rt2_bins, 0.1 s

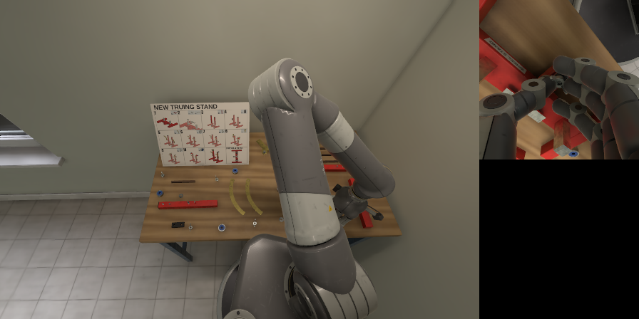R 357 -140 69, 0 0 -100, -84 55 0, 9, tips 0 -16 176, 30 1 172, 0 16 178, -30 2 172. Base. Camera 9 172 859, 54 12 -83, 22 -98 0

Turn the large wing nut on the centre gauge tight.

0 129 128 128 128 128 155 255 128 128 128 128 128 128 128 128 128 128 128 128 128 128 128
